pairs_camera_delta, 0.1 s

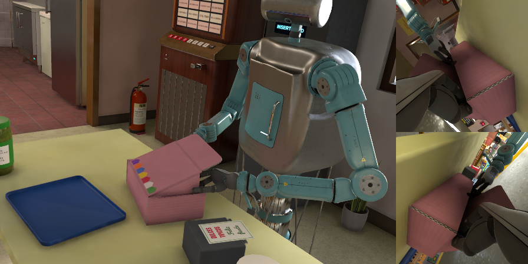R -101 84 1400, -93 21 -31, 36 25 -90, 0, tips 16 32 124, 23 43 123, 4 47 124. L -12 167 1197, -92 22 -32, 39 44 -81, 0, tips 16 -33 124, 23 -45 124, 4 -48 125. Base. Camera 667, 10 -94 -34

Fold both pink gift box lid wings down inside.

R: position x=-3 y=+2 z=+4 rotation rx=+0.3 ry=+0.6 rz=+0.0 thumb thumb_x=+3 thumb_y=+14 thumb_z=-5 index index_x=-3 index_y=-8 index_z=-4 middle middle_x=+0 middle_y=-3 middle_z=-2 | L: position x=+0 y=+1 z=-1 rotation rx=+0.0 ry=-0.2 rz=-0.1 thumb thumb_x=+1 thumb_y=-12 thumb_z=-4 index index_x=-4 index_y=+10 index_z=-4 middle middle_x=+1 middle_y=+5 middle_z=-3 | base forward=+0 left=+0 turn_left=+0.0
